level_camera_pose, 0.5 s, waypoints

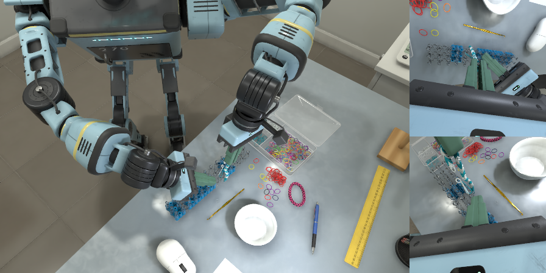R 19 749 369, 76 63 17, 22 -1 -97, 0. L 69 673 394, -20 96 -20, -70 -29 -66, 5. Camera 797, 0 83 56, 100 -1 0
R505687342576563517522499403000 L517668348480596480430471434005

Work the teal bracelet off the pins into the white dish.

R505690342574565517523500403000 L520667350479596481430472434003
